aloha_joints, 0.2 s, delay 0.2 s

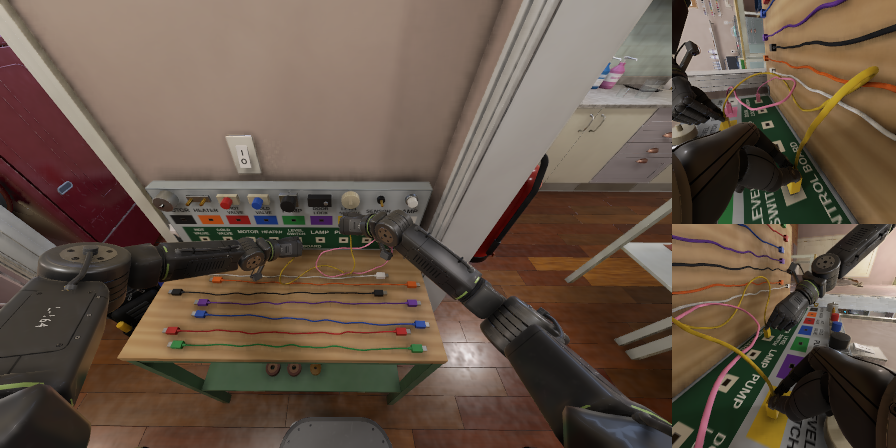R joints 42 26 -50 90 47 -41 -63, 618 -41 964, 77 0 -64, 1 100 0, 0, tips 15 31 105, 15 44 106, 6 38 53, -8 35 47, -19 35 42. L joints 73 38 -114 78 78 5 -59, 615 138 865, 77 -1 -64, 2 100 1, 0, tips 17 -33 105, 14 -46 106, 6 -37 53, -8 -34 48, -18 -34 44. Torso joints 789. Base. Head 0 45. Camera 121 0 1463, 71 0 -70, 0 -100 0
[1.273, 0.665, -1.998, 1.355, 1.361, 0.093, -1.029, 0.00, 0.017, -0.033, 0.105, 0.014, -0.046, 0.106, 0.006, -0.037, 0.053, -0.008, -0.034, 0.048, -0.018, -0.034, 0.044, 0.738, 0.454, -0.875, 1.566, 0.825, -0.721, -1.096, 0.00, 0.015, 0.031, 0.105, 0.015, 0.044, 0.106, 0.006, 0.038, 0.053, -0.008, 0.035, 0.047, -0.019, 0.035, 0.042, 0.789, 0.000, 0.000, 0.000, 0.000, 0.785]

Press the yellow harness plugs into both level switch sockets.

[1.353, 0.579, -2.160, 1.257, 1.305, 0.189, -0.843, 0.00, 0.017, -0.068, 0.085, 0.021, -0.011, 0.085, 0.006, -0.038, 0.053, -0.008, -0.034, 0.048, -0.018, -0.034, 0.044, 0.742, 0.451, -0.876, 1.552, 0.831, -0.715, -1.105, 0.00, 0.017, 0.063, 0.087, 0.021, 0.012, 0.086, 0.006, 0.038, 0.053, -0.008, 0.035, 0.048, -0.018, 0.035, 0.042, 0.789, 0.000, 0.000, 0.000, 0.002, 0.787]
